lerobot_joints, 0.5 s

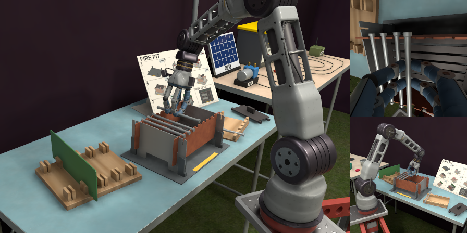R joints 80 22 105 20 63 59, 477 -467 161, 28 19 -94, -81 -48 -34, 4, tips 18 -10 147, 18 10 146, -18 10 147, -18 -11 147. Torso joints 293. Base. Camera 972 585 681, -39 -82 -42, -91 41 6
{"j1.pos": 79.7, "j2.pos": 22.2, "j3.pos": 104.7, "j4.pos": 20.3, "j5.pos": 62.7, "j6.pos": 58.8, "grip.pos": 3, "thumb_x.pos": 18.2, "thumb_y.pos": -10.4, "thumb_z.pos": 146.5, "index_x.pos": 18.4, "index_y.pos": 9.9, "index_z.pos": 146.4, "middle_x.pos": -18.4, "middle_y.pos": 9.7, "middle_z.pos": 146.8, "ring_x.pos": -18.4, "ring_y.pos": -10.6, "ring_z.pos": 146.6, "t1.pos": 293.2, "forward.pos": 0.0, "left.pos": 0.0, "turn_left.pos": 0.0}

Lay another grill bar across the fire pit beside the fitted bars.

{"j1.pos": 80.0, "j2.pos": 22.7, "j3.pos": 105.7, "j4.pos": 21.1, "j5.pos": 61.2, "j6.pos": 57.5, "grip.pos": 0, "thumb_x.pos": 18.2, "thumb_y.pos": -1.2, "thumb_z.pos": 142.8, "index_x.pos": 18.4, "index_y.pos": -3.0, "index_z.pos": 140.5, "middle_x.pos": -18.4, "middle_y.pos": -4.7, "middle_z.pos": 140.2, "ring_x.pos": -18.4, "ring_y.pos": 3.6, "ring_z.pos": 140.3, "t1.pos": 293.2, "forward.pos": 0.2, "left.pos": 0.0, "turn_left.pos": 0.0}
